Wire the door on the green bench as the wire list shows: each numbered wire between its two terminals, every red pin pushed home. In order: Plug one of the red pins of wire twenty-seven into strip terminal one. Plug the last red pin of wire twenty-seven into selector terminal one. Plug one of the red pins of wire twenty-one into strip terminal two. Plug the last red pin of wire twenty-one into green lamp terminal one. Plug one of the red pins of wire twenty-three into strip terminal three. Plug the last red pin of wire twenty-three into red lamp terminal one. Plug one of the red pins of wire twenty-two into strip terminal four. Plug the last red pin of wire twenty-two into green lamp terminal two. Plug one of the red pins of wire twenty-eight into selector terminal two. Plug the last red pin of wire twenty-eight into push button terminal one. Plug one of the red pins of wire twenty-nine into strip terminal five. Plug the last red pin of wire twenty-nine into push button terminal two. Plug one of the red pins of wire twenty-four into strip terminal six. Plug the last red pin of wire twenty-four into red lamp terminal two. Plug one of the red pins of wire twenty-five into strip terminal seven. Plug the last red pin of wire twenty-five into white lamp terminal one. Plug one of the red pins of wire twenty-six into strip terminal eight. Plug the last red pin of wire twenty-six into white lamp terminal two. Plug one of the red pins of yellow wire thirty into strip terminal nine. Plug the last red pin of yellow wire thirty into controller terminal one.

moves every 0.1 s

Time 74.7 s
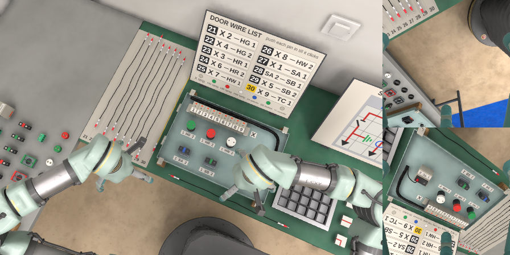C574 R536723269500600500406500534142t500418647i571541647m429541647e603675250 L449726276500600500594500466142t500582647i571459647m429459647e395659232

R501499498 L501499498
B500503500
B501510499
L499498499 B503520497
B505530495
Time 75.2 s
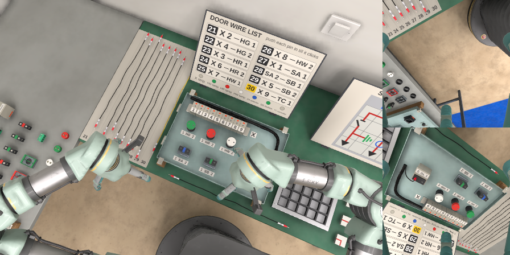C574 R533723271499600500406499535142t500418647i571541647m429541647e600675251 L447725278500600500594501465142t500582647i571459647m429459647e392659234

B506539494
B507546493
R497499500 B508553493
B509557492
B509560491
